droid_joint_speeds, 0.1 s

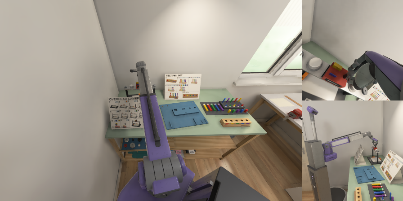R joints 38 101 207 -7 -64 12, 665 -492 1113, 0 0 -100, 65 -76 0, 11, tips 15 33 122, 24 59 122, 6 60 123, -8 28 65, -16 31 57. Torso joints 683. Base. Head -49 44. Camera 11 108 1667, 48 -54 -69, -75 -66 0

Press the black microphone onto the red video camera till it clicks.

[0.00, -0.02, -0.003, 0.00, 0.02, 0.00, 1.00, 0.000, 0.000, 0.000, 0.000, 0.000, 0.000, 0.000, 0.000, 0.000, 0.000, 0.000, 0.000, 0.000, 0.000, 0.000, 0.000, 0.000, 0.000, 0.00, 0.00, 0.00]
